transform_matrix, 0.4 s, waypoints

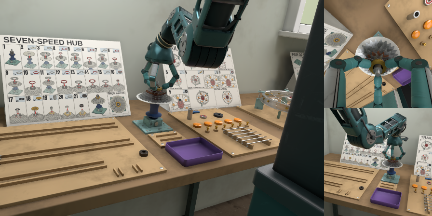R 563 -164 133, 0 0 -100, -97 -25 0, 37, tips 0 -26 137, 23 14 137, -24 14 136. Base. Camera -198 317 367, 79 -53 -32, -52 -84 11
matrix: 0.252 -0.968 -0.004 0.563 -0.968 -0.252 0.004 -0.164 -0.004 0.003 -1.000 0.133; gripper: 0.037; thumb: 0.000 -0.026 0.137; index: 0.023 0.014 0.137; middle: -0.024 0.014 0.136
base: 0.000 0.000 0.000

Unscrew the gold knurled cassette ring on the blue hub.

matrix: -0.018 -1.000 0.000 0.562 -1.000 0.018 0.001 -0.164 -0.001 0.000 -1.000 0.133; gripper: 0.019; thumb: 0.000 -0.025 0.135; index: 0.019 0.011 0.134; middle: -0.020 0.011 0.134
base: 0.000 0.000 -0.001
